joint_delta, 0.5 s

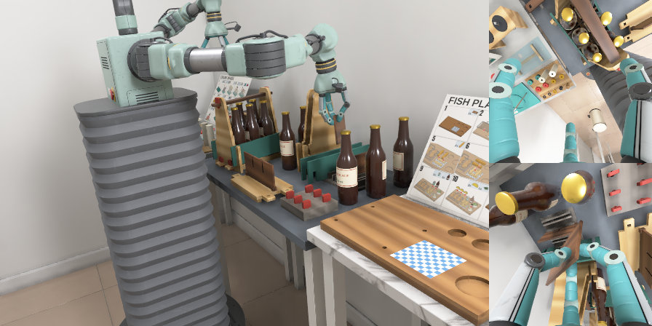R joints 86 64 -84 97 -128 101 51, 523 -407 247, 17 0 -98, -64 76 -11, 13, tips 0 -6 146, 16 10 147, -15 11 147. L joints 113 44 -84 114 -111 129 -62, 406 197 429, 0 0 -100, 0 -100 0, 142, tips 0 82 147, 71 -41 147, -71 -41 147. Torso joints 494. Base. Camera -226 -1399 538, 38 87 -31, 90 -43 -11

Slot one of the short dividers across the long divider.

R562486459555519572302487t500509496i498491498m503491497 B500500500
